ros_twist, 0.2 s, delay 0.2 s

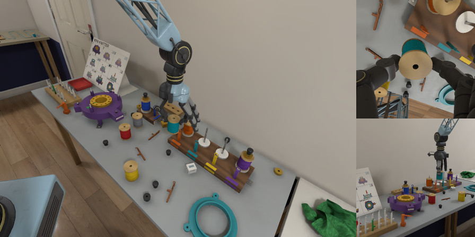R 436 -463 182, -2 -4 -100, -43 -90 5, 41, tips 0 -34 176, 30 98 176, 0 30 178, -30 98 176. Base. Camera -113 -321 645, 75 -22 -63, -22 -97 8

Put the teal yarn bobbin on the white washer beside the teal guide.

twist: {linear: {x: -0.021, y: -0.231, z: 0.065}, angular: {x: 0.00, y: -0.01, z: 0.40}}
gripper: {position: 0.026}
thumb: {thumb_x: 0.000, thumb_y: 0.000, thumb_z: 0.000}
index: {index_x: 0.000, index_y: 0.000, index_z: 0.000}
middle: {middle_x: 0.000, middle_y: 0.000, middle_z: 0.000}
ring: {ring_x: 0.000, ring_y: 0.000, ring_z: 0.000}
cmd_vel: {linear: {x: 0.000, y: 0.000}, angular: {z: 0.00}}
